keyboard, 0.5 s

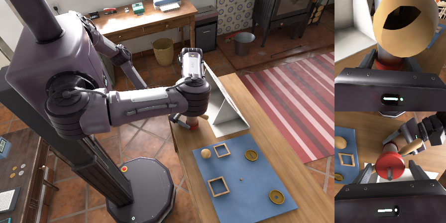R 24 747 648, 0 100 0, -47 0 88, 90. L 21 892 650, 80 24 -54, -56 0 -83, 70. Base. Camera 1703, -10 77 63, 99 13 0

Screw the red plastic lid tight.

R> r44 L> x10
